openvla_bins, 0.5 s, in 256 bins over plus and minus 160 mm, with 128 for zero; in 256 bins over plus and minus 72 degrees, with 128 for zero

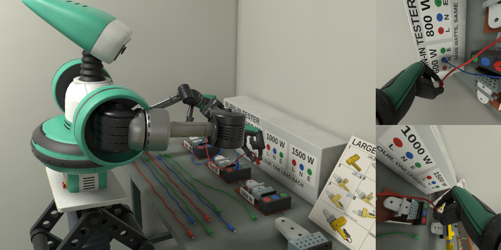R 234 110 1431, 25 96 -11, 97 -24 6, 2, tips 14 34 124, 16 58 126, 7 44 68, -10 42 60, -21 40 55. L 91 -50 1842, -3 29 96, -100 -3 -2, 1, tips 13 -35 125, 16 -59 126, 7 -44 68, -10 -41 61, -22 -40 54. Base. Camera 1559, -2 -94 -34

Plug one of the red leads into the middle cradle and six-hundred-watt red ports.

87 110 158 175 149 132 1 128 128 128 128 128 128 128 128 128 128 128 128 128 128 128 125 134 120 135 166 158 0 128 128 128 128 128 128 128 128 128 128 128 128 128 128 128 128 128 128
